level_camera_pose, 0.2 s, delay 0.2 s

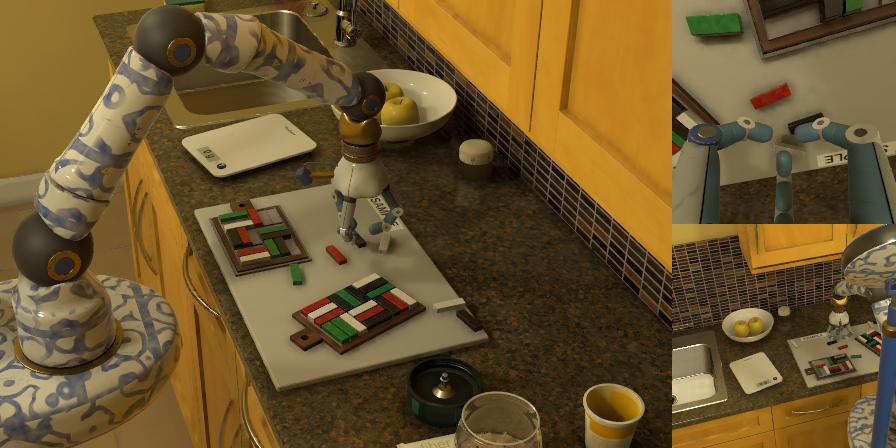R 32 1012 1532, -1 100 0, 42 0 91, 28, tips 0 -22 132, 19 11 133, -19 11 132. Base. Camera 1056, 0 54 84, 100 1 0
R508753633499600500542500591028t500500500i500500500m500500500 B500500500

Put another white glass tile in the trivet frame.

R517756632500600500521500598028
